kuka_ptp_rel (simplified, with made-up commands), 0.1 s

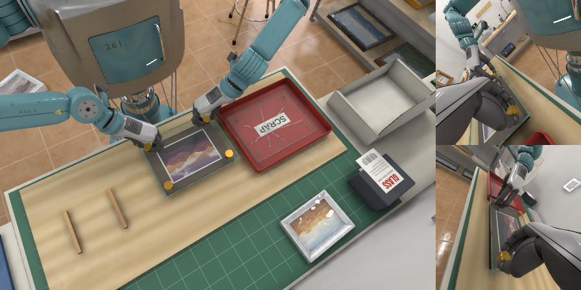R joints 113 42 -121 132 52 -41 55, 396 -81 65, -1 -1 -100, 61 80 -1, 18, tips 15 30 124, 23 63 125, 6 64 126. L joints 111 46 -119 116 115 -38 -43, 398 110 64, 0 1 -100, 7 100 1, 17, tips 16 -31 125, 24 -63 126, 6 -62 125. Torso joints 288. Base. Camera 770 -123 768, -36 28 -89, 51 86 6

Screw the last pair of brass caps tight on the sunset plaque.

R: PTP_REL {A1 -1.72, A2 -2.72, A3 1.90, A4 1.71, A5 -2.83, A6 -10.10, A7 12.35}
R: GRIP(2.5)
R: SET_thumb({thumb_x 0.1, thumb_y 1.9, thumb_z -1.0})
L: PTP_REL {A1 -2.19, A2 -2.73, A3 2.93, A4 -4.67, A5 3.65, A6 -8.04, A7 -11.31}
L: GRIP(1.9)
